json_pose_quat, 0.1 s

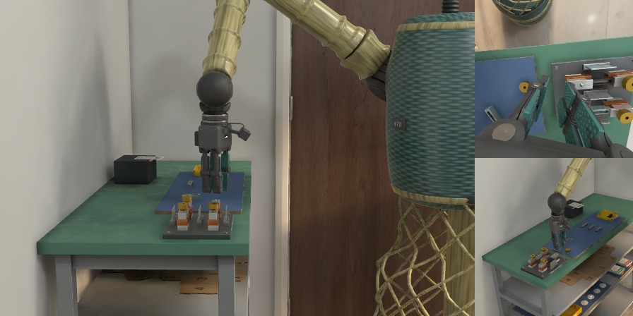R 695 -48 86, 0 -1 -100, 71 70 -1, 26. Camera 1219 1398 394, -37 -92 -16, -93 37 0
{"arm": {"position": [0.695, -0.048, 0.086], "rotation": [0.001, -0.386, -0.922, 0.004], "gripper": 0.026}}

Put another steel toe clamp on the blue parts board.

{"arm": {"position": [0.701, -0.035, 0.091], "rotation": [0.002, -0.573, -0.819, 0.004]}}
